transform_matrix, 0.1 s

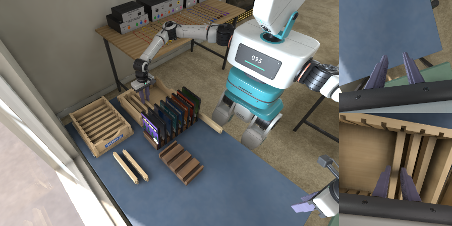R 471 -441 829, 0 -1 -100, 100 -1 0, 25. L 478 437 1008, -3 -13 -99, -98 22 0, 38. Base. Camera 917 279 1693, -43 -48 -77, -74 68 -1
right matrix: 0.012 1.000 0.002 0.471 1.000 -0.012 -0.005 -0.441 -0.005 0.002 -1.000 0.829; gripper: 0.025
left matrix: -0.216 -0.976 -0.029 0.478 -0.968 0.218 -0.126 0.437 0.130 0.000 -0.992 1.008; gripper: 0.038
base: 0.000 0.000 0.000

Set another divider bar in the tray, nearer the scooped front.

right matrix: 0.021 1.000 -0.007 0.470 1.000 -0.021 -0.004 -0.444 -0.004 -0.007 -1.000 0.840
